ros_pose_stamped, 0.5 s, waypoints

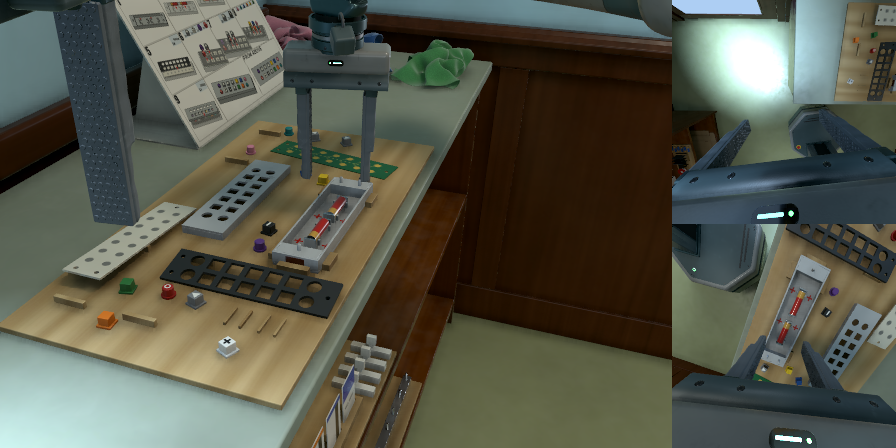R 512 -314 74, 0 0 -100, 99 11 0, 66. L 540 260 283, 0 0 -100, 0 -100 0, 128. Base. Camera 358 489 459, 16 -85 -50, -98 -19 1
right_pose: {position: {x: 0.5118, y: -0.3140, z: 0.0737}, orientation: {x: 0.668, y: 0.744, z: 0.000, w: 0.001}}
right_gripper: {position: 0.0663}
left_pose: {position: {x: 0.5400, y: 0.2601, z: 0.2833}, orientation: {x: -1.000, y: 0.000, z: 0.001, w: 0.001}}
left_gripper: {position: 0.1280}
base: {forward: 0.0000, left: 0.0000, turn_left: 0.000}

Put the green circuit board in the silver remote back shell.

right_pose: {position: {x: 0.5212, y: -0.3538, z: 0.0740}, orientation: {x: 0.225, y: 0.974, z: 0.000, w: -0.001}}
right_gripper: {position: 0.0664}
left_pose: {position: {x: 0.5398, y: 0.2599, z: 0.2834}, orientation: {x: -1.000, y: 0.000, z: 0.001, w: 0.000}}
base: {forward: 0.0001, left: 0.0001, turn_left: 0.000}
